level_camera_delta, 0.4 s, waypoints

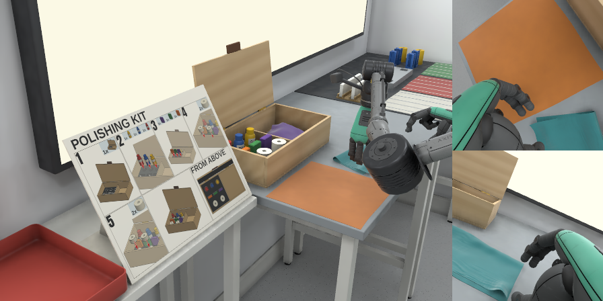R 571 593 1390, -58 79 17, -57 -55 61, 43, tips 14 18 124, 24 75 125, 6 76 125, -10 41 66, -21 39 59. L 364 564 1230, 25 85 47, 43 -53 73, 46, tips 15 -17 124, 24 -77 125, 6 -77 125, -10 -40 66, -22 -39 59. Base. Camera 1439, 0 42 91, 100 0 0

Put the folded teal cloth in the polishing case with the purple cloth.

R500484549498495483502t500499500i500501500m500501500r500500500l500500500 L503491511495551506505t500503500i500498500m500498500r500500500l500499500 B500500500
